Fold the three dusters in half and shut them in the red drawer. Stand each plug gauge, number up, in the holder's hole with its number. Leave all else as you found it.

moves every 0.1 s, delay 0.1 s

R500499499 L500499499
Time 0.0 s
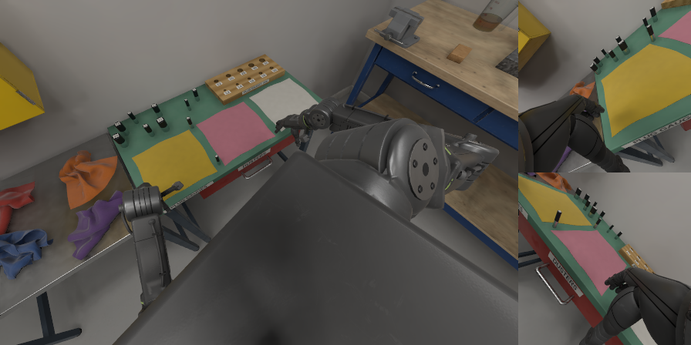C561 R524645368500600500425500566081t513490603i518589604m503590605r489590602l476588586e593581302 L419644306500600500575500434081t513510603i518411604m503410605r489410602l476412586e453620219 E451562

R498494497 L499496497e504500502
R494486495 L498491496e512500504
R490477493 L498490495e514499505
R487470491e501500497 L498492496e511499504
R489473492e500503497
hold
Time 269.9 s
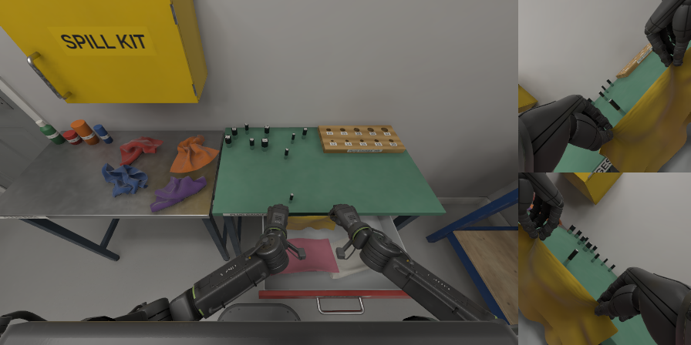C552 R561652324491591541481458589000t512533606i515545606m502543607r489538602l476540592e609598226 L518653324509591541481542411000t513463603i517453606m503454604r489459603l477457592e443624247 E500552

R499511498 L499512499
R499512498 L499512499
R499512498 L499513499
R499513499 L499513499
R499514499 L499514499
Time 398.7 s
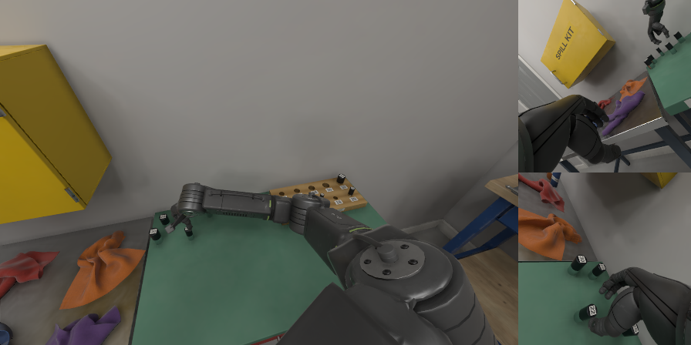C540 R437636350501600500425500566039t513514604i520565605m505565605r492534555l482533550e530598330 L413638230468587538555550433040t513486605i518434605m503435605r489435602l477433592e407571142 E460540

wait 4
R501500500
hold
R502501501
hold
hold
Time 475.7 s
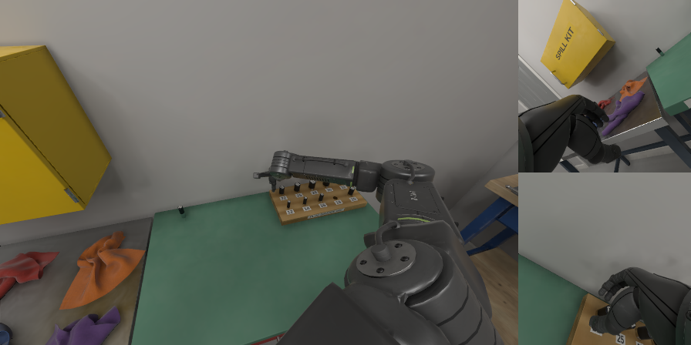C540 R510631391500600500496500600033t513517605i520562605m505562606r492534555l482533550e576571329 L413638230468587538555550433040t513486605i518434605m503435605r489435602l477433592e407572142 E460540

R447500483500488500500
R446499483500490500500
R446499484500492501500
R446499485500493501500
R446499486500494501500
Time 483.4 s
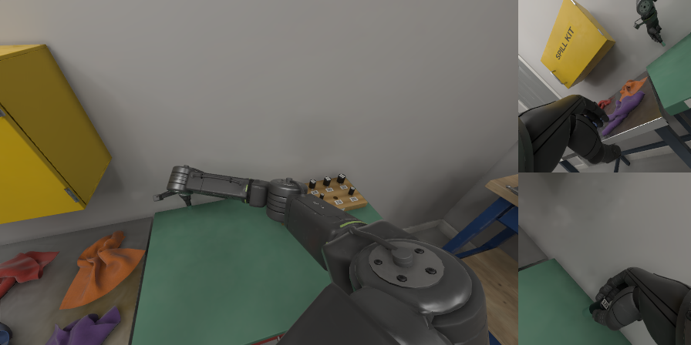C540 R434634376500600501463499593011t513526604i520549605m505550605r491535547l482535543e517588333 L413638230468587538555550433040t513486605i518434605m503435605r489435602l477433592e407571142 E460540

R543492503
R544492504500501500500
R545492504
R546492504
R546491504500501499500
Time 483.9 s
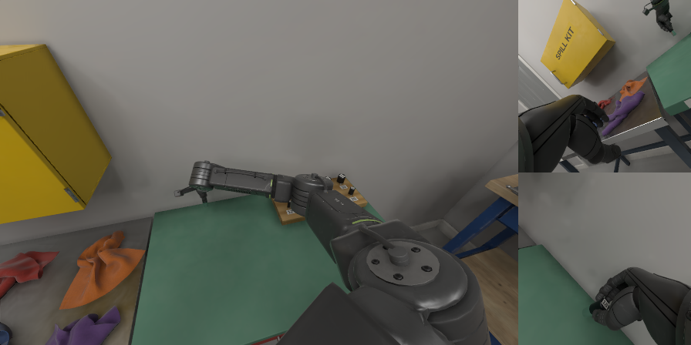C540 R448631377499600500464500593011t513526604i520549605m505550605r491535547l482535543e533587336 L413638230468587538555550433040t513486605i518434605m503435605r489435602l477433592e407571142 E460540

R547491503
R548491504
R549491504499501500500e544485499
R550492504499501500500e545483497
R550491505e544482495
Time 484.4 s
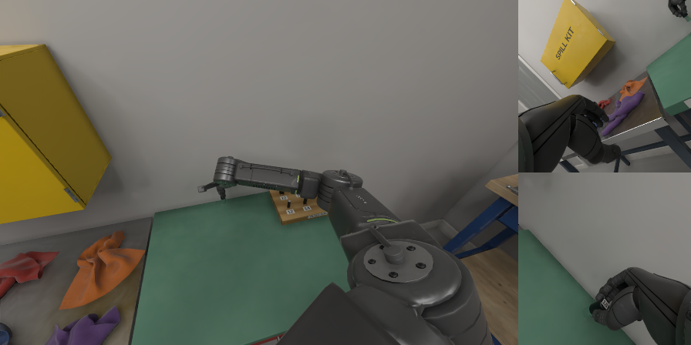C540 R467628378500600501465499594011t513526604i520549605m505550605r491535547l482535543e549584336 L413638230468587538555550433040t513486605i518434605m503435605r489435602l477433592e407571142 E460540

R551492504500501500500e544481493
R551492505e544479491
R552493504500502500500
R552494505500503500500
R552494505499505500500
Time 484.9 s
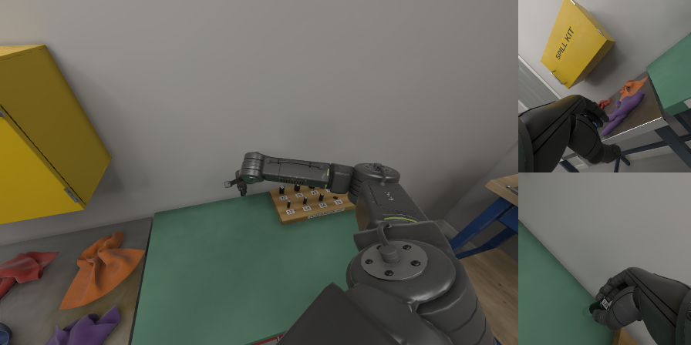C540 R485626380499600501466499594011t513526604i520549605m506550605r491535547l482535543e566576334 L413638230468587538555550433040t513486605i518434605m503435605r489435602l477433592e407571142 E460540

R552494506499508500500
R552495506499510499500
R553496506500511499500
R552497506500512499500
R552497506500512500500
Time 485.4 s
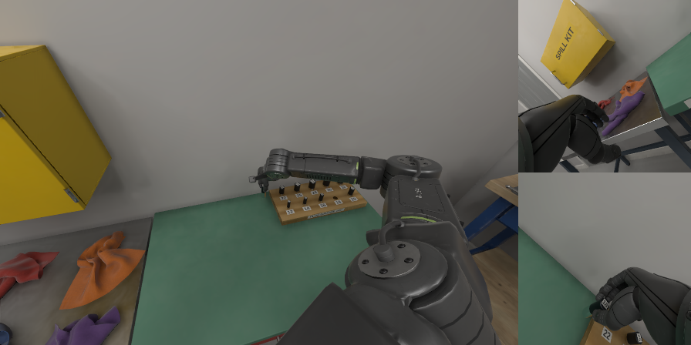C540 R505624383500600500475500597011t513526604i520549605m506550605r491535547l482535543e579567329 L413638230468587538555550433040t513486605i518434605m503435605r489435602l477433592e407572142 E460540

R552497506499512500500
R552498506499512500500
R552498506500512500500t502510497i499496499r500501499
R551498507500512500500
R551498507500512500500
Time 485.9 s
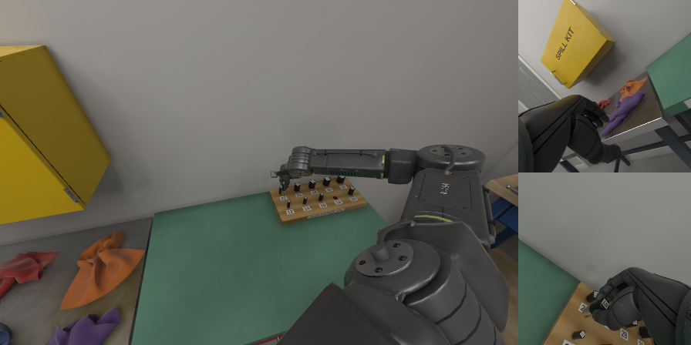C540 R524624385499600499490501600011t513526604i520550605m506550605r491535547l482535543e588557323 L413638230468587538555550433040t513486605i518434605m503435605r489435602l477433592e407572142 E460540

R550499506500512499500
R549499506500511499500
R548499506500511500500
R548499506499511500500
R547498506500511500500
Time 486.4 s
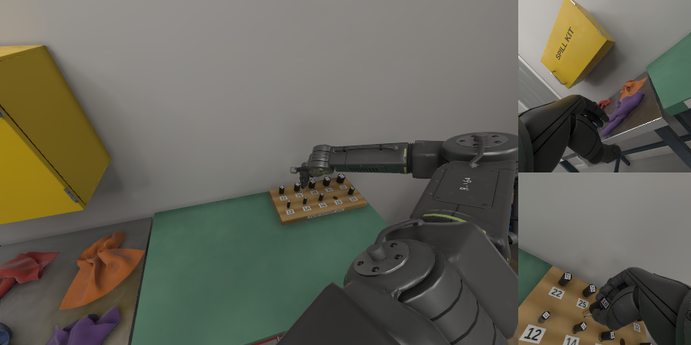C540 R541624388500600499504501600011t514526604i521550606m506550605r491536547l482535543e593549318 L413638230468587538555550433040t513486605i518434605m503435605r489435602l477433592e407572142 E460540

R546498506500511500500
R545498505500510499500
R544498505500510499500
R542499505500510499500
R541499505500510500500
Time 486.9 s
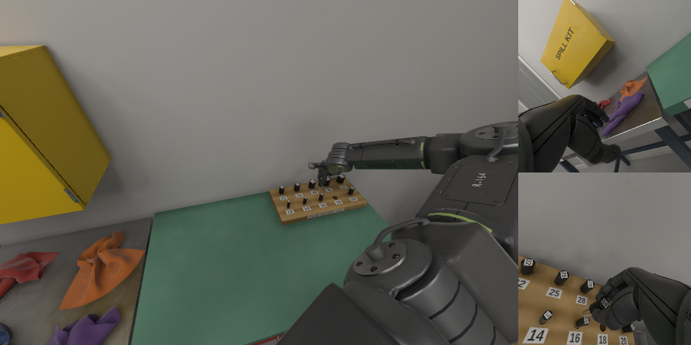C540 R560624390499600499519501598011t514526604i521550606m506550605r491536547l482535543e595543314 L413638230468587538555550433040t513486605i518434605m503435605r489435602l477433592e407572142 E460540

R539499505500509500500
R537501505500509500500
R531505504500507500500
R524511502500506500500t500510497i499494498
R515518501
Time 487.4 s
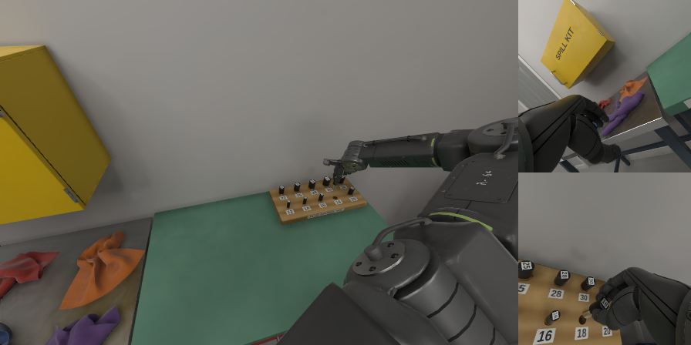C540 R574624392499600499530502595011t514526604i521550606m506550605r491536547l482535543e595540313 L413638230468587538555550433040t513486605i518434605m503435605r489435602l477433592e407572142 E460540

R508524500
R503528500
R501527499
R500520499
hold
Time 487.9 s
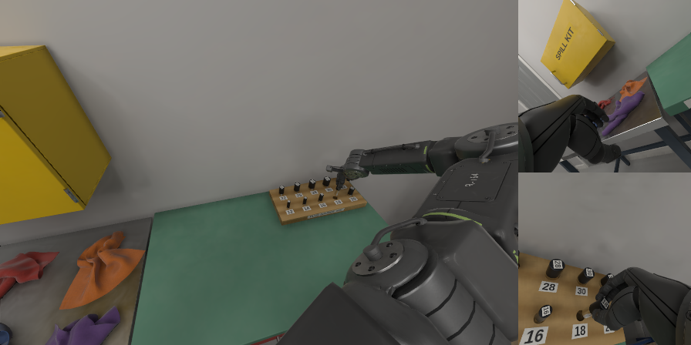C540 R578633393499600499533502594011t513526604i521550606m506550606r491536547l482535543e594544315 L413638230468587538555550433040t513486605i518434605m503435605r489435602l477433592e407572142 E460540

hold
hold
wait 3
R499499499
R498499498
hold
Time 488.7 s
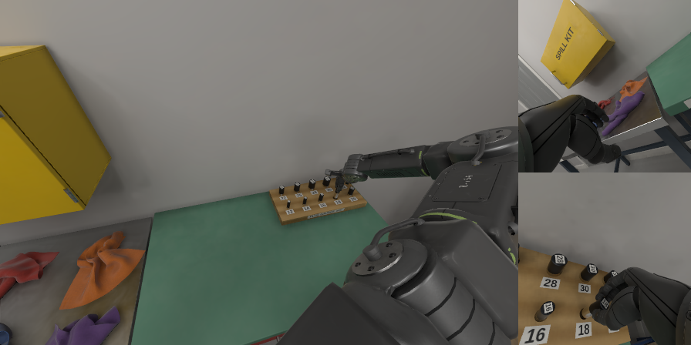C540 R578636393499600499533502594011t513526604i521550606m506550606r491536547l482535543e594546316 L413638230468587538555550433040t513486605i518434605m503435605r489435602l477433592e407572142 E460540

hold
R499498499
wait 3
R501501499501500499500
R501502499503500499500
R501504499
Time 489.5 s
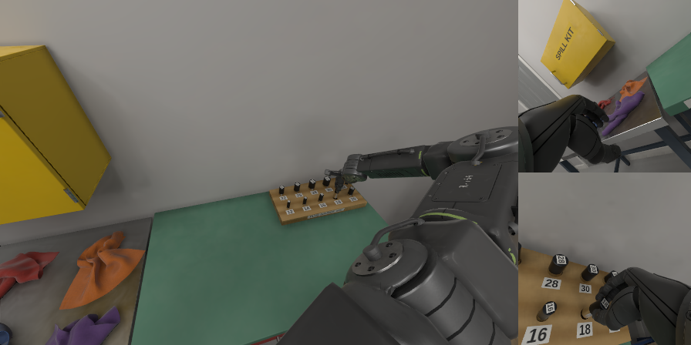C540 R578636393499600499533502594011t513526604i521550606m506550606r491536547l482535543e594546316 L413638230468587538555550433040t513486605i518434605m503435605r489435602l477433592e407572142 E460540

R501504499502500499500
hold
R500503499
R500503499
R500503499
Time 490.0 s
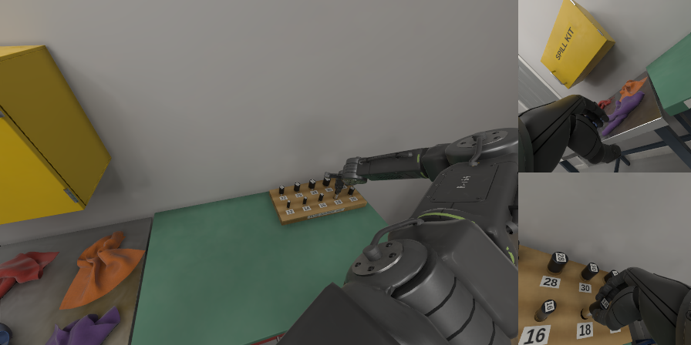C540 R578638393500600501533499594011t513526604i521550606m506550606r491536547l482535543e594547316 L413638230468587538555550433040t513486605i518434605m503435605r489435602l477433592e407572142 E460540

R500503499
R500503499
hold
hold
hold
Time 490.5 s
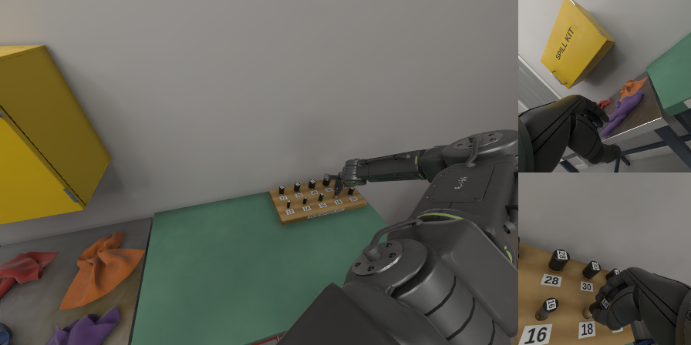C540 R578640393500600501533499594011t513526604i521550606m506550606r491536547l482535543e593548317 L413638230468587538555550433040t513486605i518434605m503435605r489435602l477433592e407572142 E460540

hold
R500500499
R500502499
R500504499
R499505499
R499505499
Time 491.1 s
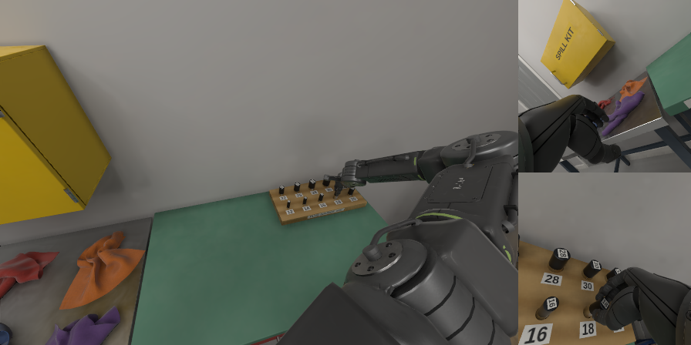C540 R578641393500600501533499594011t513526604i521550606m506550606r491536547l482535543e593549317 L413638230468587538555550433040t513486605i518434605m503435605r489435602l477433592e407572142 E460540

R499505499
R500504499
R500503499
R500502499
hold
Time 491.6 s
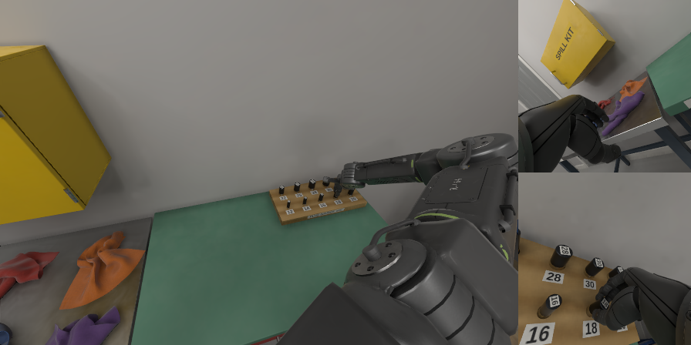C540 R578643393500600501533499594011t513526604i521550606m506550606r491536547l482535543e593550318 L413638230468587538555550433040t513486605i518434605m503435605r489435602l477433592e407572142 E460540

hold
hold
Rt500505499i499497499m500498499
Rt500499500i500499500m500499500
Ri500501500m500501500
Rt500499500i500502500m500502500
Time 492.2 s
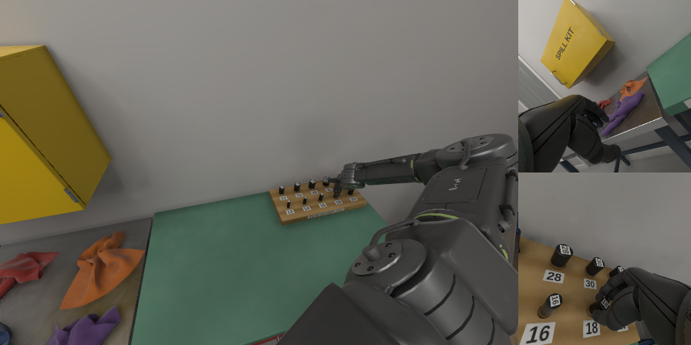C540 R578643393500600501533499594013t513525604i521550606m506550606r491536547l482535543e593550318 L413638230468587538555550433040t513486605i518434605m503435605r489435602l477433592e407572142 E460540

Rt500498500i500503500m500503500
Rt500497500i500503500m500503500
Rt500493500i500509500m500509500r500499503l500500502
Rt500495500m500507500l500499503
Rt500497500i499505500r500498506l500498505
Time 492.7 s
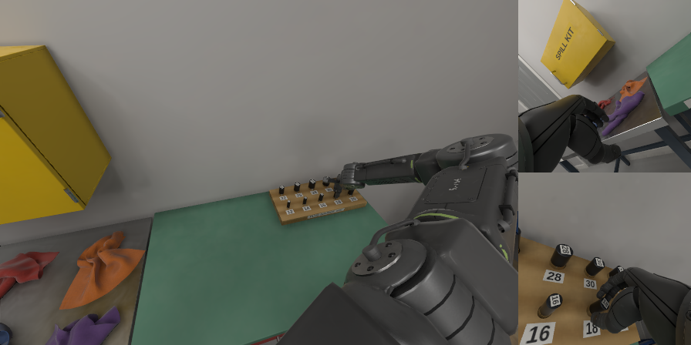C540 R578643393500600501533499594021t513521604i521555606m506555606r491536547l482535543e593550318 L413638230468587538555550433040t513486605i518434605m503435605r489435602l477433592e407572142 E460540

hold
Rr500500503l500500502
Rr500500502l500500501
Rr500500502l500500501
Rl501499502
Rl501500501
Rr500500501l501500501
hold
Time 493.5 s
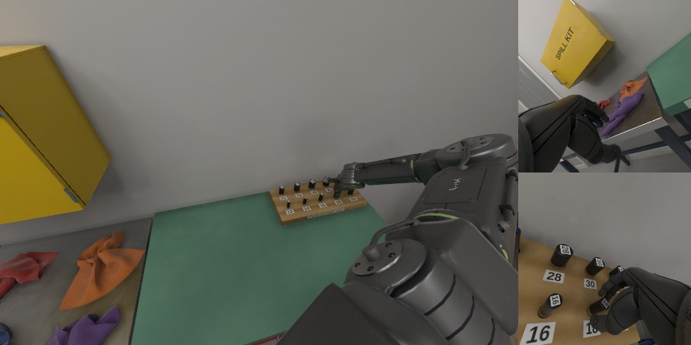C540 R578643393500600501533499594030t513518604i520560606m506560606r492534555l482533550e593550318 L413638230468587538555550433040t513486605i518434605m503435605r489435602l477433592e407572142 E460540

hold
R500491499
R500482499
R500473499
R500468498t500498500i500503499m500503499
R502467496t500492500i500508499m500508499
R505469492501501500500t500487500i500513500m500513500e508479486
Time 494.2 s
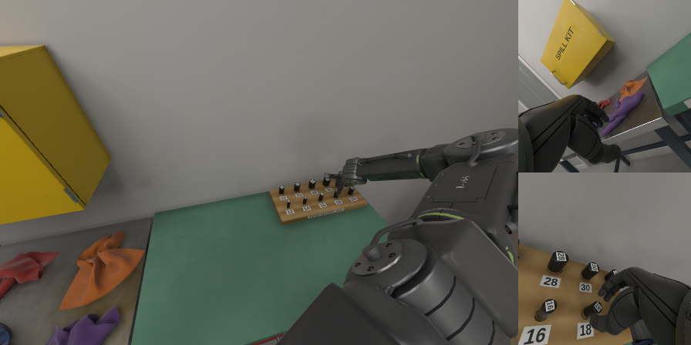C540 R578637393501600501533499594030t513518604i520560605m506561606r492534556l482533550e594547316 L413638230468587538555550433040t513486605i518434605m503435605r489435602l477433592e407572142 E460540

R511473486502502499500t500483500i500516500m500516500
R517478480504503498500t500482500i500518500m500518500
R523483473505504497500t500483499i500514500m500517500
R527487468506505497500
R529489465506506497500i500505499
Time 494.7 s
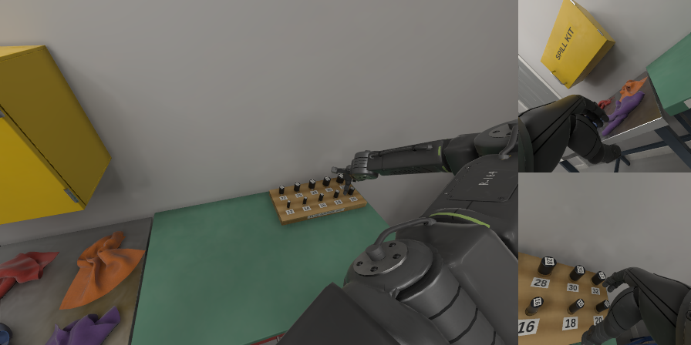C540 R583627388502600505536495593078t513494605i520585605m506584605r492534556l482533550e597538310 L413638230468587538555550433040t513486605i518434605m503435605r489435602l477433592e407572142 E460540

R530490463507506497500
R530490463507506497500
R531490462507506497500
R531490463507506496500
R531490462506506496500
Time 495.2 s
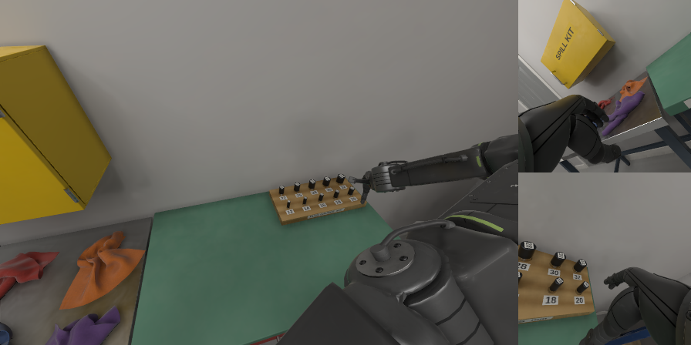C540 R596627375507599514541485590081t513489603i520589604m506589605r492534556l482533550e604534299 L417642228468587538556550434040t513486605i518434605m503435605r489435602l477433592e412576139 E460540

R530490463506506496500
R530490464506506497500
R529490465506506497500
R528491466506506497500
R527492467506506497500
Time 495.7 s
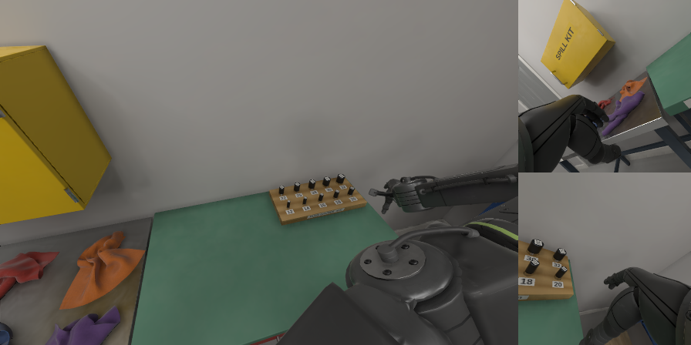C540 R608623362513597521547475585081t513489603i520589604m506589605r492534556l482533550e607530287 L417642228468587538556550434040t513486605i518434605m503435605r489435602l477433592e412576140 E460540

R525492469506505497500
R524492471506505497500
R523493472505505497500
R521493474505504497500
R519494477504504498500
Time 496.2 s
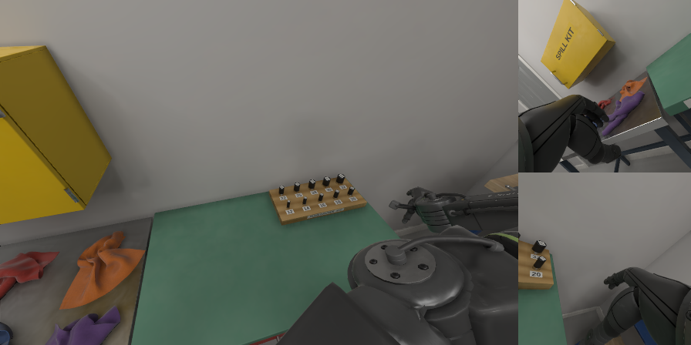C540 R618620351518594528551467579081t513489603i520589604m506589605r492534556l482533550e609529274 L417642228468587538556550434040t513486605i518434605m503435605r489435602l477433592e412576140 E460540

R514495483
hold
R503499496
hold
hold
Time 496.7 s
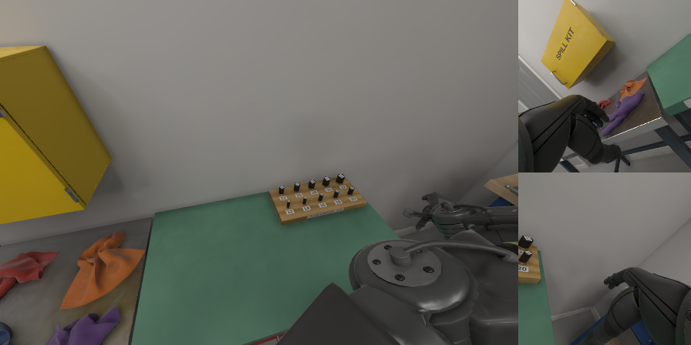C540 R623619345521593531553463576081t513489603i520589604m506589605r492534556l482533550e610529267 L417642228468587538556550434040t513486605i518434605m503435605r489435602l477433592e412576140 E460540

hold
hold
R499500501
hold
hold
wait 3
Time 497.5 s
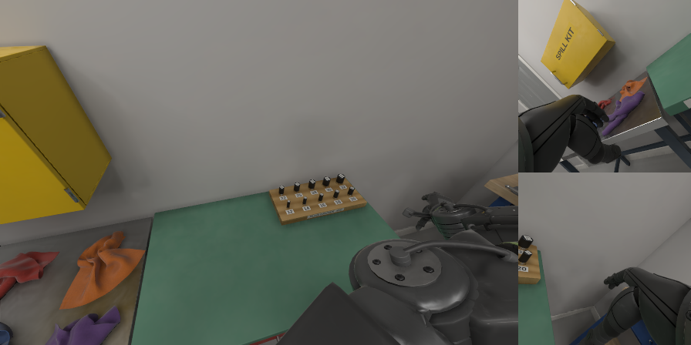C540 R623619345521593531553463576081t513489603i520589604m506589605r492534556l482533550e610529267 L417642228468587538556550434040t513486605i518434605m503435605r489435602l477433592e412576140 E460540

hold
hold
hold
hold
hold
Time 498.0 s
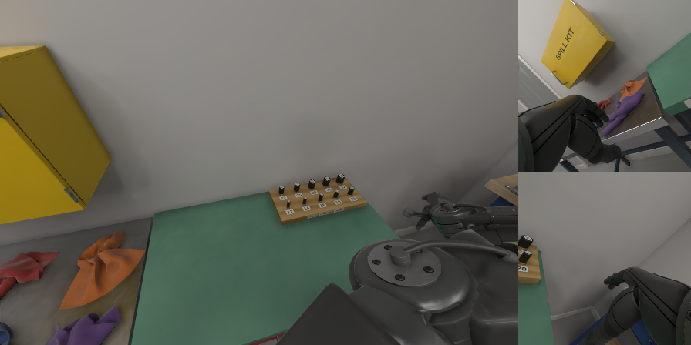C540 R623619345521593531553463576081t513489603i520589604m506589605r492534556l482533550e610529267 L417642228468587538556550434040t513486605i518434605m503435605r489435602l477433592e412576140 E460540

done
